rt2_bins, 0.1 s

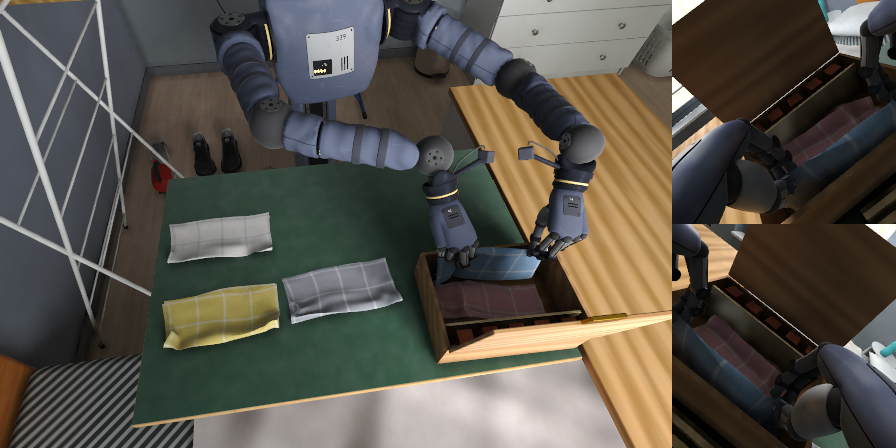R 693 90 118, 10 12 -99, 99 -3 10, 0, tips 16 43 122, 24 55 124, 6 55 124, -10 43 56, -22 42 51. L 727 251 119, 4 -16 -99, -92 37 -10, 0, tips 16 -42 123, 23 -57 125, 6 -56 124, -10 -43 56, -22 -42 51. Base. Camera 998 -274 799, -55 18 -82, 31 95 0

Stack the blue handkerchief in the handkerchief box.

0 131 127 124 128 125 128 254 128 128 128 128 128 128 128 128 128 128 128 128 128 128 128 131 126 123 127 127 128 255 128 128 128 128 128 128 128 128 128 128 128 128 128 128 128 128 128 128
